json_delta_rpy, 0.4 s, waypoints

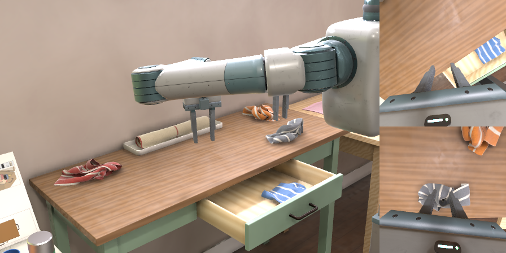R 647 -342 948, 0 0 -100, -17 -99 0, 40. L 554 198 1022, -1 -2 -100, -48 -88 2, 51. Base. Camera -589 1182 1622, 73 -59 -34, -64 -77 -4

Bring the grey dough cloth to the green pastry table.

{"right": {"position": {"x": -3.6, "y": 0.1, "z": -4.6}, "rotation": {"roll": 0.1, "pitch": 0.0, "yaw": -0.5}}, "left": {"position": {"x": 9.3, "y": 13.6, "z": 5.5}, "rotation": {"roll": 0.9, "pitch": -0.1, "yaw": -2.1}}}
